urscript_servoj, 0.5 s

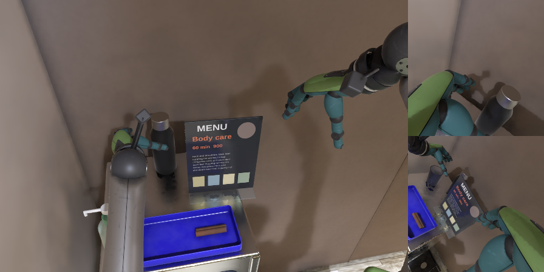R joints 165 13 -103 41 118 -115 31, 367 -133 381, 0 0 -100, 100 0 0, 96, tips 15 -12 123, 21 106 124, 4 106 125, -13 107 122, -28 104 102. L joints 132 21 -107 56 112 -49 78, 716 54 215, 30 -75 -58, -93 -36 -2, 96, tips 15 12 123, 21 -106 124, 4 -106 125, -13 -107 122, -28 -104 102. Camera 118 330 771, 60 -47 -65, -62 -78 -1
servoj([2.8827, 0.2233, -1.7931, 0.7215, 2.0623, -2.0098, 0.5351]) # right
rq_move(0) # right
set_thumb([0.015, -0.012, 0.123]) # right
set_index([0.021, 0.106, 0.124]) # right
set_middle([0.004, 0.106, 0.125]) # right
set_ring([-0.013, 0.107, 0.122]) # right
set_little([-0.028, 0.104, 0.102]) # right
servoj([2.3086, 0.3712, -1.8680, 0.9838, 1.9520, -0.8577, 1.3603]) # left
rq_move(0) # left
set_thumb([0.015, 0.012, 0.123]) # left
set_index([0.021, -0.106, 0.124]) # left
set_middle([0.004, -0.106, 0.125]) # left
set_ring([-0.013, -0.107, 0.122]) # left
set_little([-0.028, -0.104, 0.102]) # left

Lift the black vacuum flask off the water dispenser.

servoj([2.2123, 0.3163, -1.8469, 0.8825, 1.9290, -0.7654, 1.3815]) # left
